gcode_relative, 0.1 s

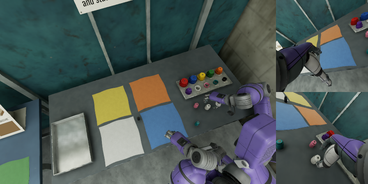R 495 -121 69, 1 0 -100, 100 9 1, 43, tips 15 18 125, 24 76 125, 6 76 125, -10 40 66. L 451 236 176, 0 0 -100, -100 0 0, 96, tips 15 12 123, 21 -106 124, 4 -106 125, -13 -107 122. Base. Camera 440 429 989, 41 -23 -88, -61 -79 -8

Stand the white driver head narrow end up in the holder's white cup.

T1 G91 G1 X-0.3 Y-0.1 Z-0.6 A0.0 B0.0 C0.0 S43.2
